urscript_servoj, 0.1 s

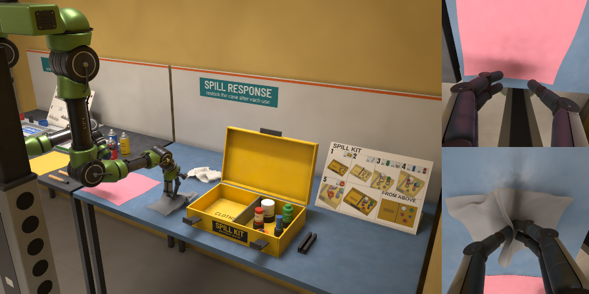R joints 8 -8 95 12 -48 162, 474 -259 868, 0 0 -100, -100 -10 0, 0, tips 0 -12 144, 12 3 146, -12 3 146. L joints -15 -11 108 38 -86 106, 380 71 928, 0 0 -100, 0 -100 0, 40, tips 0 29 145, 12 -28 146, -12 -28 147. Torso joints 782. Base. Camera -718 -1299 1736, 78 51 -38, 54 -84 -1
servoj([0.1388, -0.1396, 1.6597, 0.2054, -0.8458, 2.8226]) # right
rq_move(255) # right
set_thumb([0.000, -0.012, 0.144]) # right
set_index([0.012, 0.003, 0.146]) # right
set_middle([-0.012, 0.003, 0.146]) # right
servoj([-0.2592, -0.1954, 1.8841, 0.6708, -1.4970, 1.8464]) # left
rq_move(174) # left
set_thumb([0.000, 0.029, 0.145]) # left
set_index([0.012, -0.028, 0.146]) # left
set_middle([-0.012, -0.028, 0.147]) # left
set_torso([0.782])
set_base([0.000, 0.000, 0.0000])

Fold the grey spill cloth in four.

servoj([0.1414, -0.1445, 1.7023, 0.2008, -0.8829, 2.8293]) # right
set_thumb([0.000, 0.008, 0.135]) # right
set_index([0.012, -0.011, 0.139]) # right
set_middle([-0.012, -0.012, 0.138]) # right
set_index([0.012, -0.029, 0.146]) # left
set_middle([-0.012, -0.029, 0.147]) # left
